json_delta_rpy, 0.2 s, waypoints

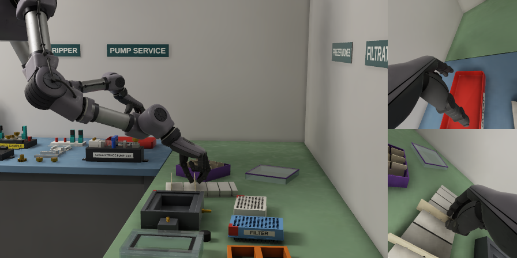R 396 -556 900, 8 -5 -100, 85 -52 9, 9, tips 15 35 124, 21 59 125, 5 59 125, -11 40 66, -27 38 59. L 587 209 957, 0 0 -100, -100 0 0, 96, tips 15 12 123, 26 -105 124, 5 -106 125, -16 -106 122, -40 -102 103. Base. Camera -434 -1781 1290, 55 82 -16, 83 -56 0

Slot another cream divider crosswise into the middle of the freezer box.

{"right": {"position": {"x": 0.1, "y": 0.1, "z": 0.1}, "grip": 0.01, "thumb": {"thumb_x": 0.0, "thumb_y": 3.9, "thumb_z": 0.0}, "index": {"index_x": 0.0, "index_y": -4.9, "index_z": 0.0}, "middle": {"middle_x": 0.0, "middle_y": -4.9, "middle_z": 0.0}, "ring": {"ring_x": -0.1, "ring_y": 0.0, "ring_z": 0.1}, "little": {"little_x": -0.4, "little_y": 0.1, "little_z": -0.8}}, "base": {"forward": 0.1, "left": -0.2, "turn_left": 0.0}}
